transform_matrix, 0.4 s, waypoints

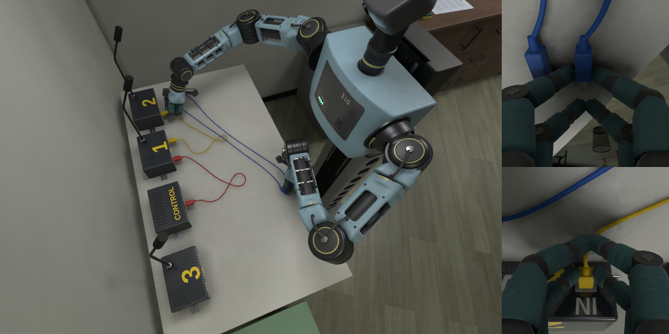R 581 -417 32, 40 0 -92, -1 100 0, 0, tips 19 1 128, 19 9 131, -19 13 130, -19 -12 131. L 217 95 22, -11 23 -97, -90 -43 0, 13, tips 18 13 131, 19 -17 131, -19 -6 132, -19 8 132. Base. Camera 548 380 903, -20 -43 -88, -93 36 3
right matrix: -0.918 -0.011 0.396 0.581 -0.011 1.000 0.002 -0.417 -0.396 -0.002 -0.918 0.032; gripper: 0.000; thumb: 0.019 0.001 0.128; index: 0.019 0.009 0.131; middle: -0.019 0.013 0.130; ring: -0.019 -0.012 0.131
left matrix: 0.415 -0.903 -0.112 0.217 -0.873 -0.430 0.232 0.095 -0.257 0.001 -0.966 0.022; gripper: 0.013; thumb: 0.018 0.013 0.131; index: 0.019 -0.017 0.131; middle: -0.019 -0.006 0.132; ring: -0.019 0.008 0.132
base: 0.000 0.000 0.000

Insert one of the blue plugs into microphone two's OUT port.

right matrix: -0.918 -0.012 0.397 0.580 -0.012 1.000 0.003 -0.417 -0.397 -0.002 -0.918 0.033; thumb: 0.018 0.035 0.094; index: 0.019 -0.041 0.069; middle: -0.019 -0.037 0.074; ring: -0.019 0.039 0.071
left matrix: 0.415 -0.903 -0.111 0.217 -0.873 -0.430 0.232 0.095 -0.257 0.001 -0.966 0.022; gripper: 0.000; thumb: 0.018 -0.029 0.097; index: 0.019 0.036 0.074; middle: -0.019 0.043 0.067; ring: -0.019 -0.042 0.070
